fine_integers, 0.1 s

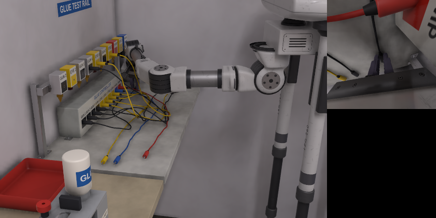R 731 -462 17, 1 -40 -91, 98 -18 9, 13. Base. Camera 588 1285 573, 1 -93 -36, -100 0 -1
73055,-46158,1683,21574,17678,-3606,1257,0,0,0

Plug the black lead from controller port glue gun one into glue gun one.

72158,-45926,3467,21362,17897,-3555,34,8,-2,-1
